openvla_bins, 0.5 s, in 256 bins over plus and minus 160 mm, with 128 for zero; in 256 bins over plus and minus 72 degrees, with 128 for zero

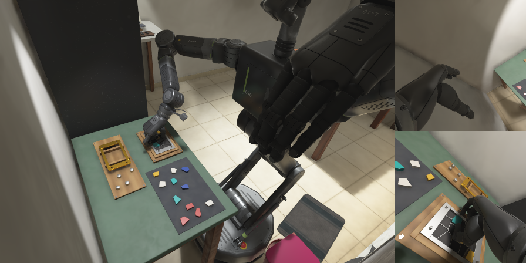R -188 55 1052, -8 77 64, -78 35 -52, 13, tips 18 27 107, 18 66 108, 6 44 68, -10 42 59, -22 41 54. L 122 -10 296, -6 76 65, 85 -30 43, 96, tips 15 12 123, 21 -106 124, 4 -106 125, -13 -107 122, -28 -104 102. Base. Camera 756, 6 -76 -65

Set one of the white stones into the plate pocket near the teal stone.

143 154 77 130 105 108 38 128 127 128 127 130 127 128 128 132 128 126 132 128 128 130 128 128 128 128 128 128 255 128 128 128 128 128 128 128 128 128 128 128 128 128 128 128 128 128 128
